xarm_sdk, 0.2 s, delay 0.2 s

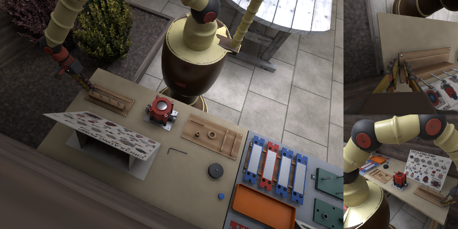R 440 -442 824, 0 37 -93, 0 93 37, 17. Base. Camera 827 124 1756, -41 -9 -91, -39 92 8
arm.set_servo_cartesian([440.0, -441.7, 824.5, 158.4, 0.0, -179.7])
arm.set_gripper_position(109)
base.move(0.0, 0.0, 0.0)

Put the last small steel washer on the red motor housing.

arm.set_servo_cartesian([439.1, -441.4, 822.6, 158.4, 0.0, -179.9])
arm.set_gripper_position(1)
base.move(-0.1, -0.1, 0.0)
